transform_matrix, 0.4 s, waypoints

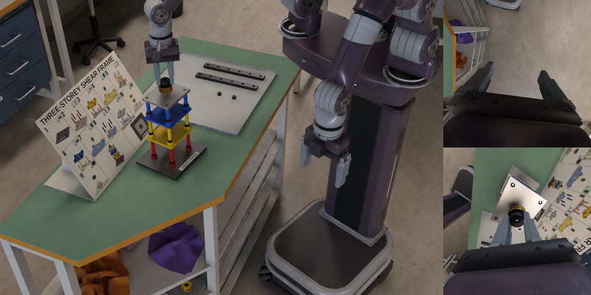R 471 -362 1086, 0 0 -100, 81 -59 0, 28. L 461 214 1075, 0 0 -100, 0 100 0, 94. Base. Camera 1354 778 2031, -53 -55 -65, -70 71 -2
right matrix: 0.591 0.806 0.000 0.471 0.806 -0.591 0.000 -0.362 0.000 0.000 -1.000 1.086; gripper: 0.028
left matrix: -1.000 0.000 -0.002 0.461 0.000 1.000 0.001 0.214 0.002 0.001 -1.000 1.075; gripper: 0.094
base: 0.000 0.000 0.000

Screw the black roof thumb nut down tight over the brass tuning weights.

right matrix: 0.999 0.039 -0.001 0.471 0.039 -0.999 0.000 -0.360 -0.001 0.000 -1.000 1.085; gripper: 0.022
left matrix: -1.000 0.000 -0.001 0.461 0.000 1.000 0.001 0.214 0.001 0.001 -1.000 1.075
